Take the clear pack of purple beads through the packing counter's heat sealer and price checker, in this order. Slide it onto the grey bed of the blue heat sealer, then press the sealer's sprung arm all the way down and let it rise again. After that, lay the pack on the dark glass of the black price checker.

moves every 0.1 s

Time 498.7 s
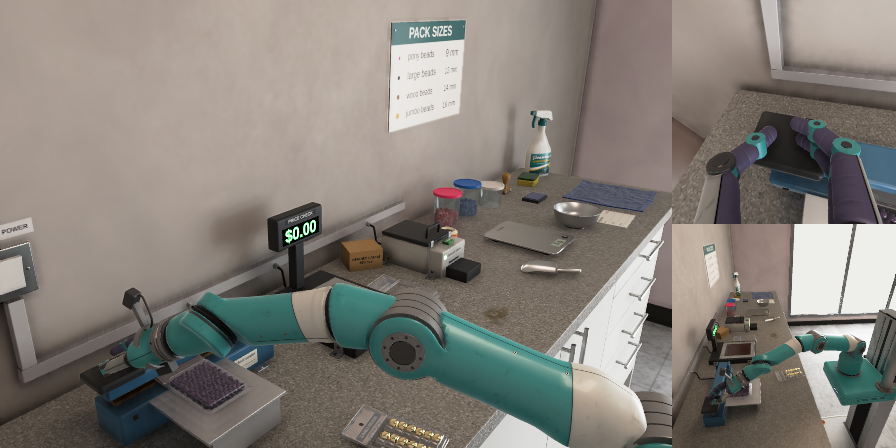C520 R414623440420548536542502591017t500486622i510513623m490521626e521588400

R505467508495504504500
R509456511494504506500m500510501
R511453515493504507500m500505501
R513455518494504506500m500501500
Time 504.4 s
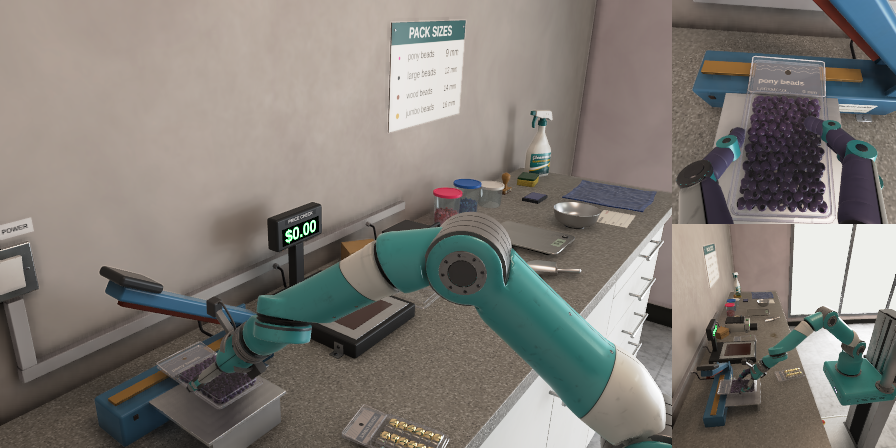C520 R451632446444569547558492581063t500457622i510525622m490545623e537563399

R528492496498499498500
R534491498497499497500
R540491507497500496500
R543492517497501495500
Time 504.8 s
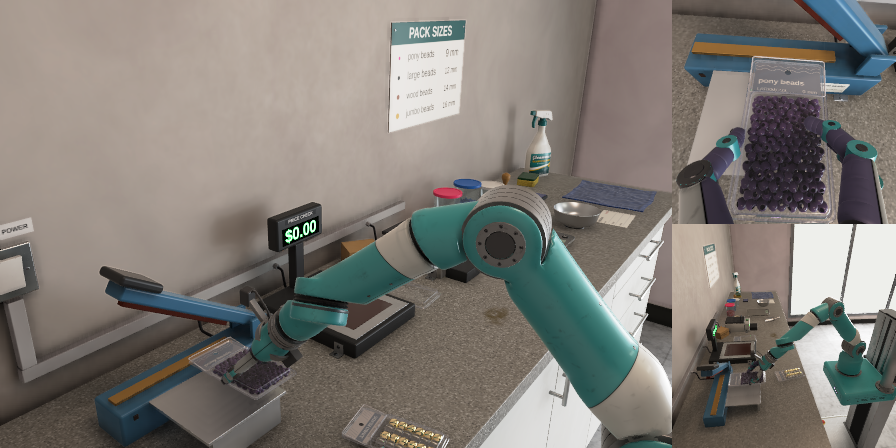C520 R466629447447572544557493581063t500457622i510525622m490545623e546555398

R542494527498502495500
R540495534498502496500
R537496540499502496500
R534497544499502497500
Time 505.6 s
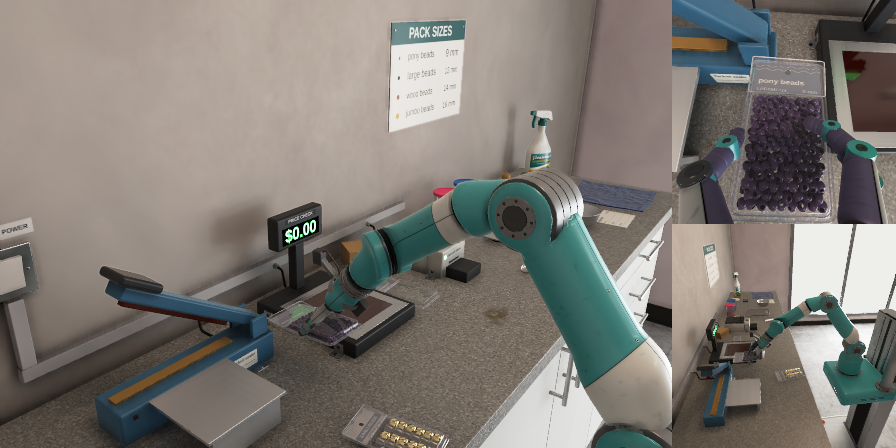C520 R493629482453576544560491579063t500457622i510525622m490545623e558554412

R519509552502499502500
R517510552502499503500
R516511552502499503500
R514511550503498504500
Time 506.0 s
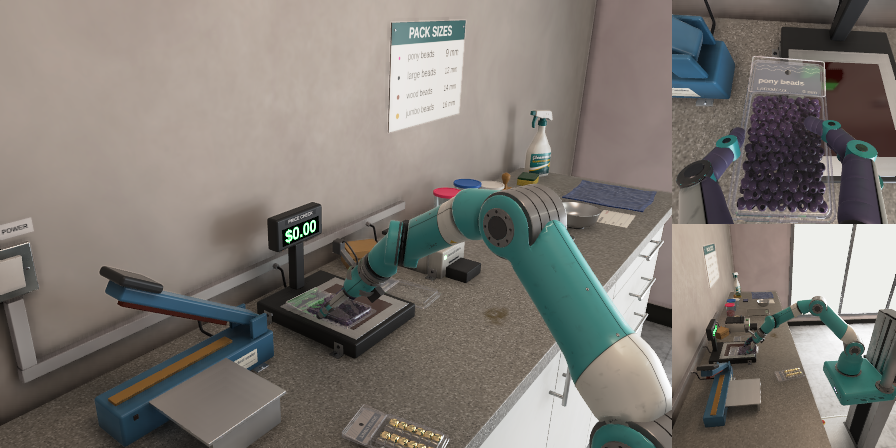C520 R500633504449573545559492580063t500457622i510525622m490545623e559562425

R513511547503498504500
R513510544503498504500
R511509538503499503500
R509510532502500502500
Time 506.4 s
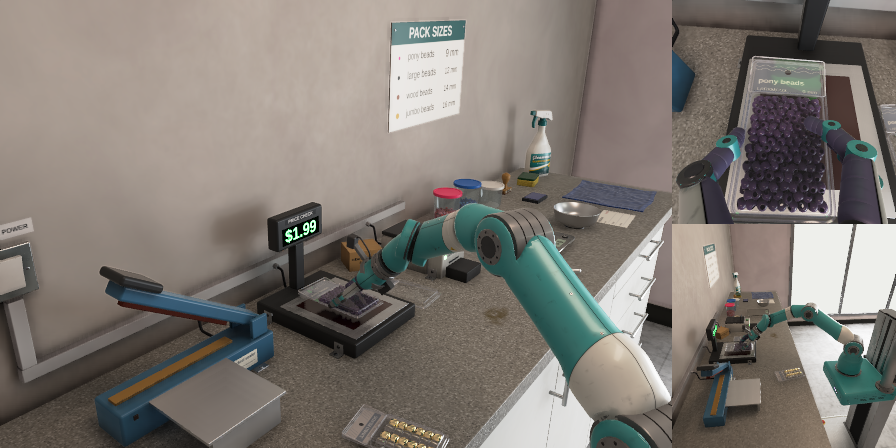C520 R505637521444569546558492581063t500457622i510525622m490545623e561574437

R507512524501500501500
R506514517
R505512510
R503510505
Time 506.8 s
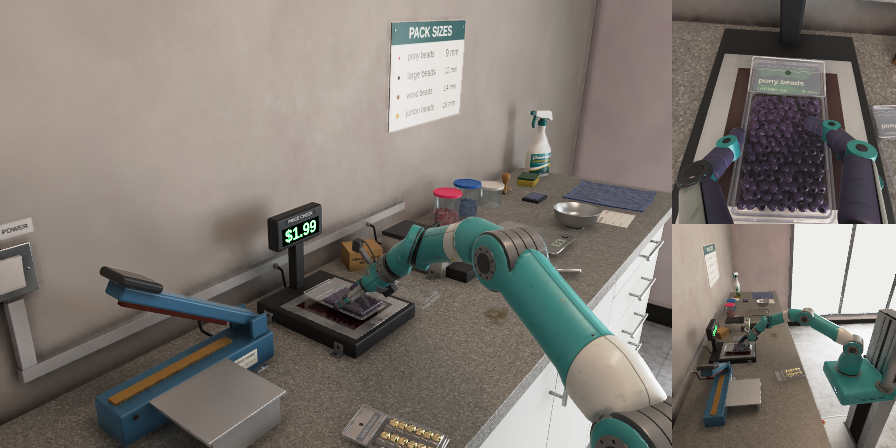C520 R507643527444569546558492581063t500457622i510525622m490545623e562583443

R501506502
hold
hold
hold
R500501500t500506500m500491500
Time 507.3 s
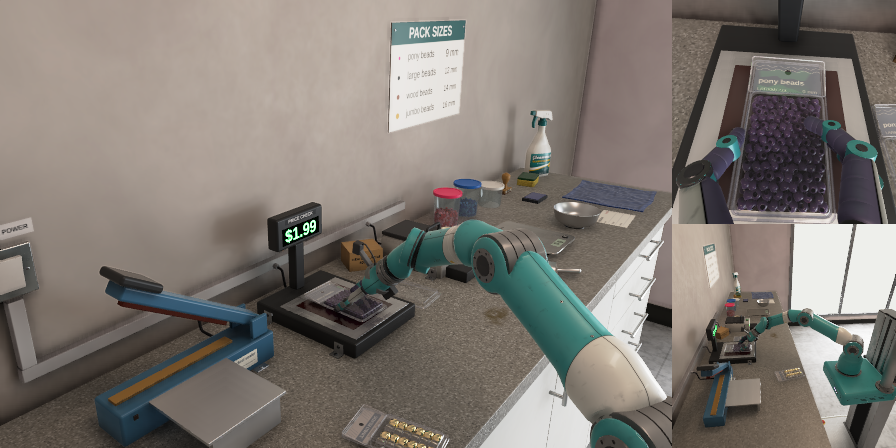C520 R507644528444568547558492581064t500457622i510525622m490545623e562584443

Rt500501500m500500501
R500501500t500499500i500502500m500502500
Rt500497500i500503500m500503500
Rt500496500i500505500m500503500
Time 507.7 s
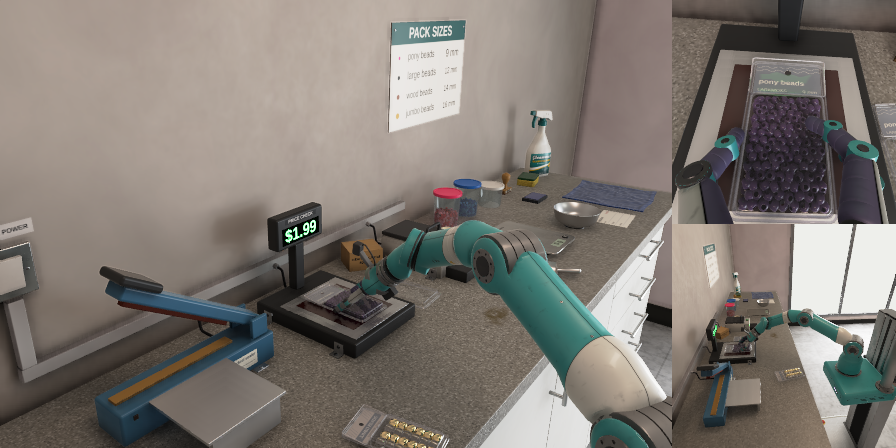C520 R507644528444568547558492581068t500455622i510527622m490548623e562584443

Rt500493500i500513501m500507500
Rt500486500i500527501m500514500
R500499500t500484500i500529501m500519496
R501491499t500489500m500513497
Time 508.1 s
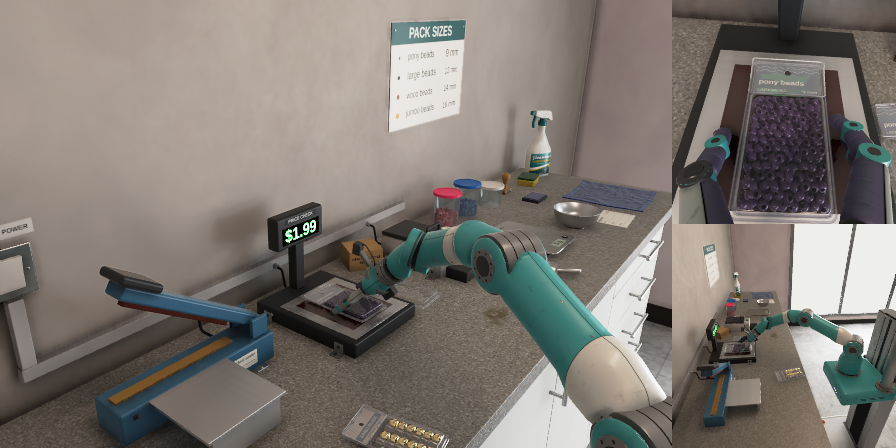C520 R507644528444569547558492581104t500440622i510553624m490563622e562584443

R503481498i500514499m500504499
R506473495t500498500i500507499m500498502
R509470493m500496502
R512469491m500497502
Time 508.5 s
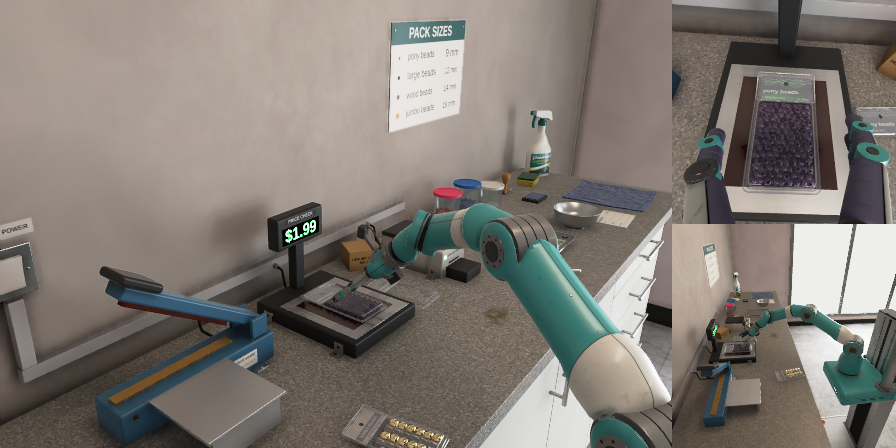C520 R510632525444568547558492581106t500436622i510563623m490564622e564577440

R514471489499500500500
R514474488
R513478488499500499500
R511483491
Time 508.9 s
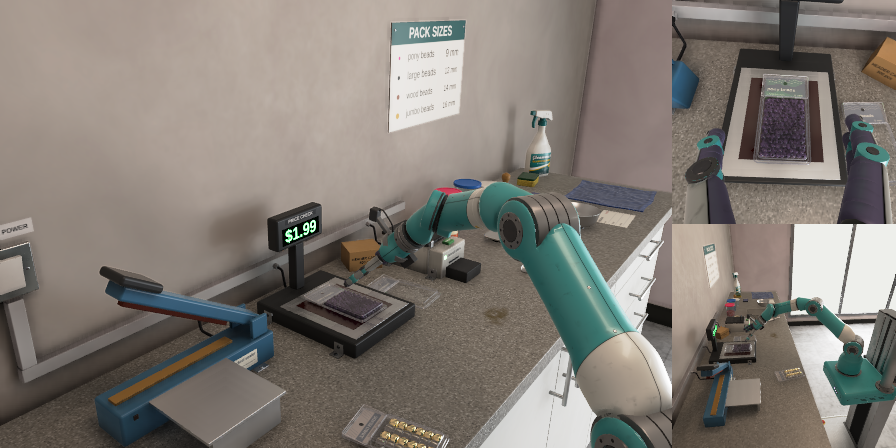C520 R516622521444569546558492581106t500436622i510563623m490563623e568568435

R509487494
R505493496
hold
hold
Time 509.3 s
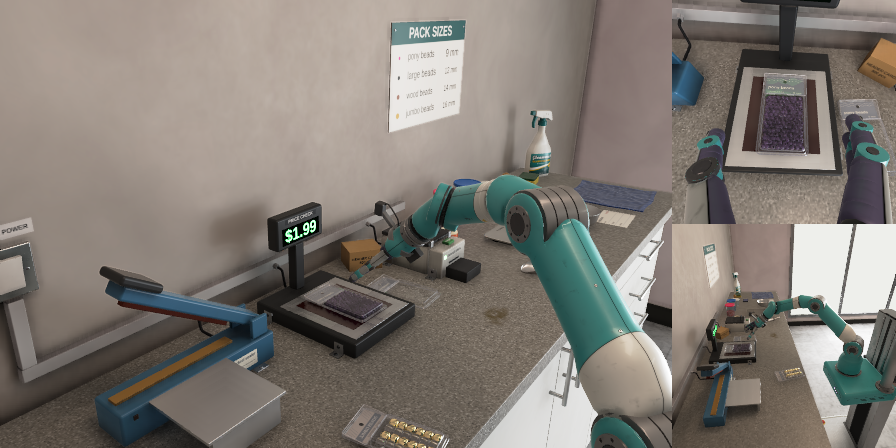C520 R518620519445569546558493581106t500436622i510563623m490563623e570565433

hold
hold
hold
hold
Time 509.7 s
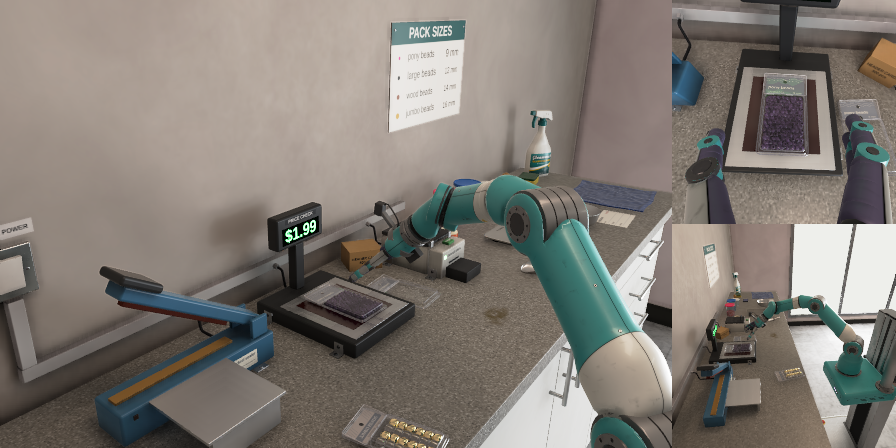C520 R517620519445569546558493581106t500436622i510563623m490563623e570565433

hold
hold
hold
hold
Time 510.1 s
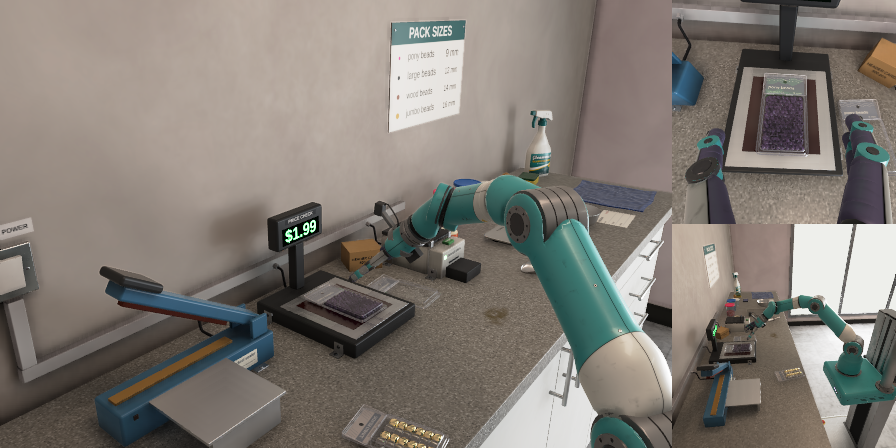C520 R517620519445569546558493581106t500436622i510563623m490563623e570565433

done
